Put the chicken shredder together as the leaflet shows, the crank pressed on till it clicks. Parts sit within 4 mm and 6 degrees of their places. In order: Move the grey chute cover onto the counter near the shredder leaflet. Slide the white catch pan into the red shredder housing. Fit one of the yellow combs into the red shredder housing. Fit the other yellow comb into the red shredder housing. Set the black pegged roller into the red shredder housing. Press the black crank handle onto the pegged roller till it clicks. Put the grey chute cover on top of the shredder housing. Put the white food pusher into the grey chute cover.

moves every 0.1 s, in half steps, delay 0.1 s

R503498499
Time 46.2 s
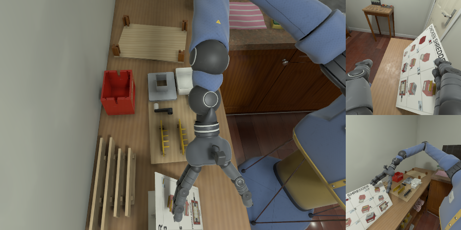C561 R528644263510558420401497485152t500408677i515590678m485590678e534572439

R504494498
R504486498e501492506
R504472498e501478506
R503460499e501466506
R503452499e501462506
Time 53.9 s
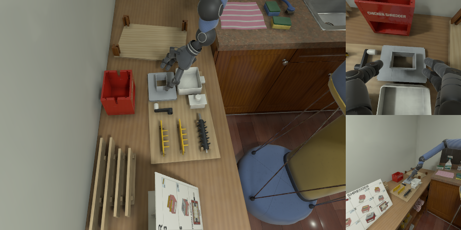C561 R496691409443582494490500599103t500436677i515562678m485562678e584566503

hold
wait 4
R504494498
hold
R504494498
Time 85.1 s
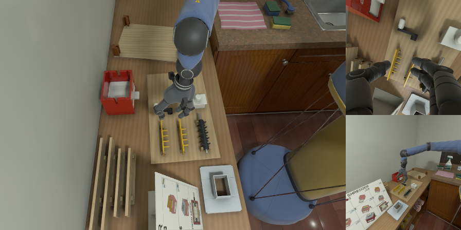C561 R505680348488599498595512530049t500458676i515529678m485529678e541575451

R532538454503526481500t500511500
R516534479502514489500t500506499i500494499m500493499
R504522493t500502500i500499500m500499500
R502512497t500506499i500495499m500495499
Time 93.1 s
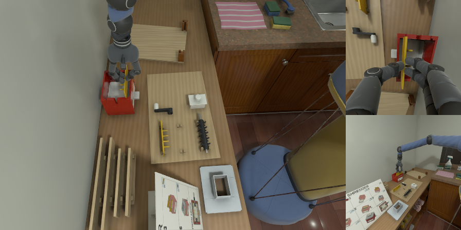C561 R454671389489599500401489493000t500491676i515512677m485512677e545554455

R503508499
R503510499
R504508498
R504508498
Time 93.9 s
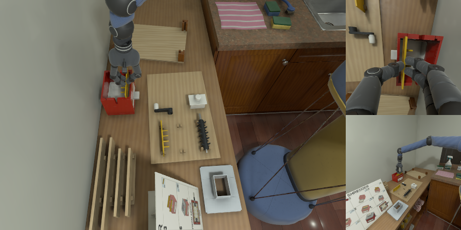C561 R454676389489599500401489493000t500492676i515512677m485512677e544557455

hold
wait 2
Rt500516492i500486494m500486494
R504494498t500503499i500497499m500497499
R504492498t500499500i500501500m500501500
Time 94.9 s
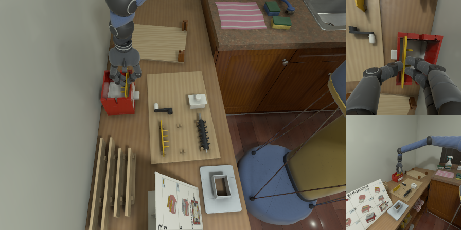C561 R454675389488599500401488493005t500488676i515515678m485515678e544555455

R504458498i500502500m500502500
R501472498
R501488498
hold
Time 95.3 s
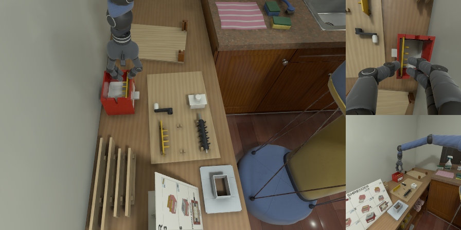C561 R454667389488599500401488493016t500480677i515519678m485519678e545552456

hold
hold
hold
R504476498501492503500t500491500i500509500m500509500e501488498
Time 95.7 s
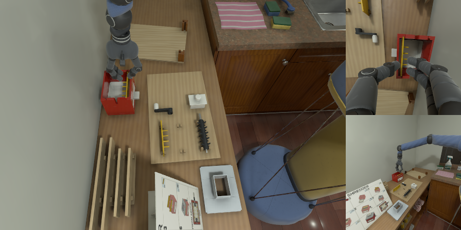C561 R454667389489599500401489493016t500480677i515519678m485519678e545552455

R505454496502480504500t500483500i500517500m500517500e508472503
R513432487506454509500t500476500i500524500m500524500e517460514
R524428478512428515500t500474500i500526500m500526500e525452521
R538442465517410521500t500473500i500527500m500527500e528452526
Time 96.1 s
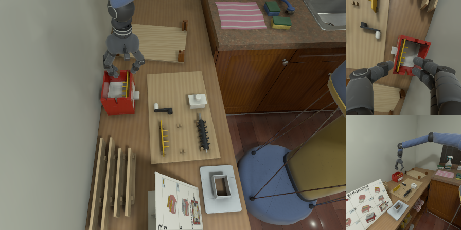C561 R456658387484599500406484470056t500460677i515538678m485538678e547546457

R547464454521404523500t500473500i500527500m500527500e525462524
R550486449525404524500t500476500i500527500m500527500e520472518
R550496449528404526500t500473500i500527500m500527500e516478513
R548504453531406525500i500519500e512482508
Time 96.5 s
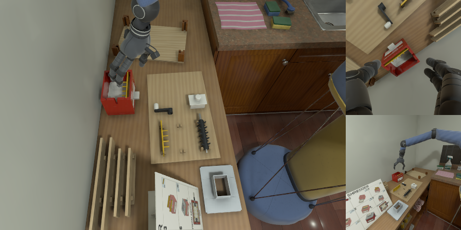C561 R464651378467594499451482415123t500427677i515572679m485572679e553536462

R547508454535408523500t500489500i500511500m500512499e508486503
R544510455540408524500t500494500i500506500m500506500e500516507
R544512455543408526500t500496499m500504500e498524511
R540514457546410525500
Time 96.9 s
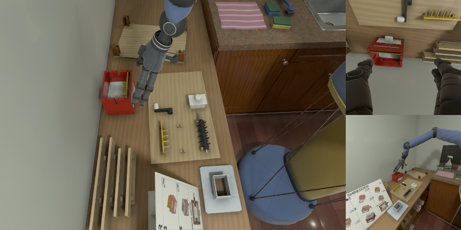C561 R473653369452588496517505402152t500409677i515590678m485590678e555533462

R540514457550412526500
R540516457554414524500e487490472
R540516454557414523500e486486467
R539518456559414522500e484488463
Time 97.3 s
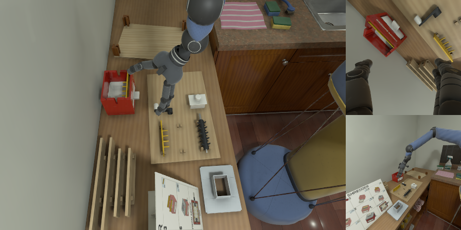C561 R480657360441580493566544439152t500408676i515590678m485591678e553533459

R539522456561416521500e481492459
R536522457563418520500e478490450
R536526457566418520500e475500450
R536528457567420518500e474524464
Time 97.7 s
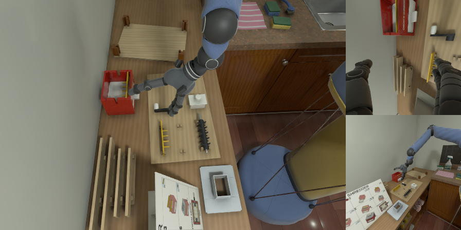C561 R487662351434574490574567511152t500408676i515590678m485591678e548529448

R537532458568424516500e470534461
R538536460568428516500e467548459
R540540461570428517500e465560458
R536552466574430518500e461560439
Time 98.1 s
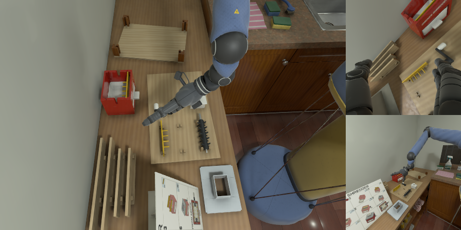C561 R494669343431571489541551575152t500408676i515590678m485591678e542534437

R530562469575434521500
R515570474568442521500e463566425
R502570482558452517500e473604480
R494556494538470511500e486610524
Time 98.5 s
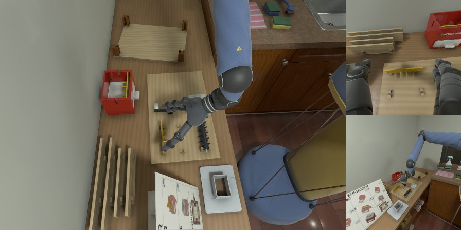C561 R499683337426566492496507600152t500408676i515590678m485591678e534545421

R493538500519486508500e500590540
R496520499507494504500e504562541
R499508497e506540535
R502500494e507524526
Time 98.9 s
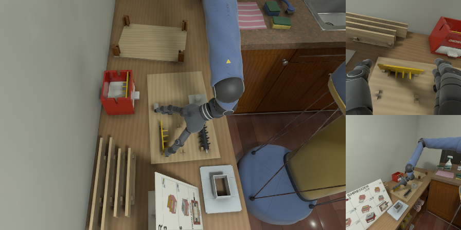C561 R497690337424564493485493599152t500408676i515590678m485591678e532564426

hold
hold
hold
R499504497
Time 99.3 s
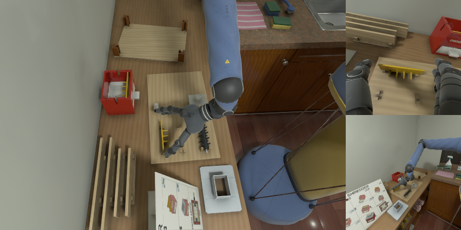C561 R496691337424564493485493599152t500408676i515590678m485591678e532567428

R499510494
R497516493e501524510
R496518492e503532517
R493522496e505538525
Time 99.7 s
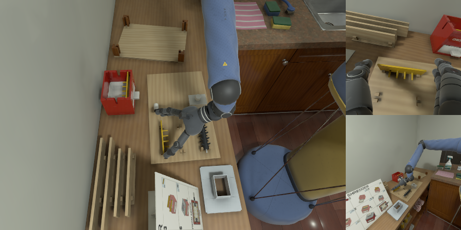C561 R495694336424564493485493599152t500408676i515590678m485591678e532569428

R495520497e506534523
R497516498e506526520
R498510496e505512511
R499504497
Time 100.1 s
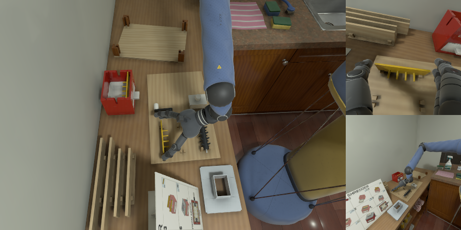C561 R494698336424564493485493599152t500408676i515590678m485591678e533576431

hold
hold
Rt500505500i500496500m500496500
Rt500513500i500488500m500488500
Rt500512500
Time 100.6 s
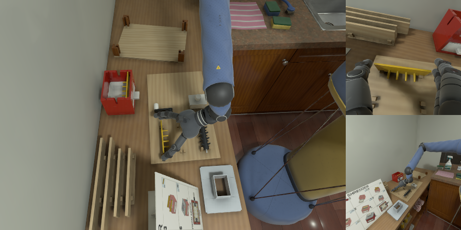C561 R493699336424564493485493599152t500409677i515589679m485589679e533577432

Rt500505500i500498499m500498499
Rt500508504i500497502m500493503
Rt500521506i500487505m500481506
Rt500532506i500477506m500472507
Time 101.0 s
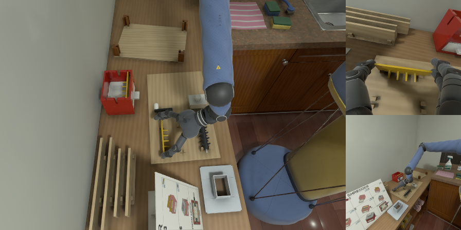C561 R493699336424564493485493599142t500418677i515580679m485584678e533576432

Rt500530504m500471506
Rt500530502i500485500m500465505
Rt500528501m500463505
R501500498i500495499m500461505
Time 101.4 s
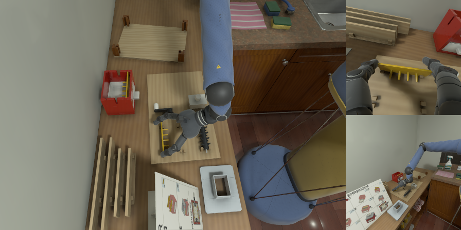C561 R494699335424564492484493599126t500424680i515558684m485587678e533576432

Ri500499500
Rt500521502i500505500m500469506
Rt500514502i500510499m500474506
Rt500507501i500514498m500479505
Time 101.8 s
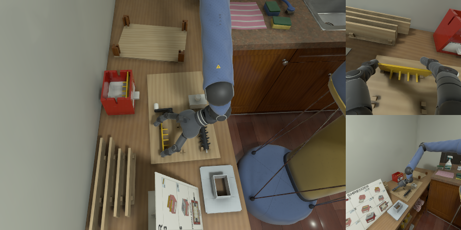C561 R493699335424564492484494599124t500424679i515554683m485588677e533576432

R501494498t500502501i500515498m500483505
R501478498t500502500i500512498m500484504
R503456499t500503501m500484504
R507424504500500500500t500511502i500499500m500481504
